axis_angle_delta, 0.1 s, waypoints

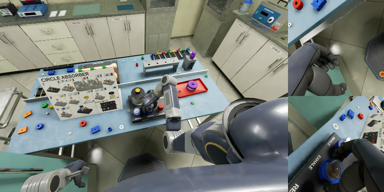R 414 -162 72, 0 0 -100, -5 100 0, 56, tips 16 11 124, 24 82 125, 6 82 125, -10 42 56, -22 42 51. L 158 252 93, -47 0 -88, -88 0 47, 40, tips 15 -19 124, 21 -74 125, 4 -74 126, -12 -75 122, -27 -77 109. Base. Head -18 56. Camera 100 -22 738, 53 -17 -83, -31 -95 0

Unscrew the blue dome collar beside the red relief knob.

right position: -0.1 0.0 0.0; rotation: 0.00 0.00 -1.00 37.9; gripper: 5.8; thumb: 0.0 0.0 0.0; index: 0.0 0.0 0.0; middle: 0.0 0.0 0.0; ring: 0.0 -0.1 0.2; little: 0.0 0.0 0.3
left position: -0.1 0.1 0.0; rotation: -0.29 -0.96 0.03 0.1; gripper: 4.0; thumb: 0.0 0.1 0.0; index: 0.0 0.1 0.0; middle: 0.0 0.0 0.0; ring: 0.0 0.0 0.0; little: 0.0 0.0 0.0
base: 0.0 0.0 0.0
head: 0.1 -0.4
